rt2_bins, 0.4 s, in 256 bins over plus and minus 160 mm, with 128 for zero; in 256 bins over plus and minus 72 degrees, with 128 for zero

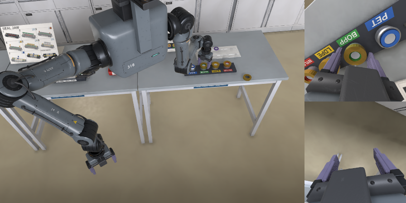R 322 -382 259, 0 0 -100, 0 -100 0, 94. L -110 588 49, 0 0 -100, -94 -33 0, 68. Base. Camera 870 -381 1265, -57 29 -77, 52 85 -6

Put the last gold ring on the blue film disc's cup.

0 128 128 128 128 128 128 0 136 134 150 128 128 158 72 128 128 128
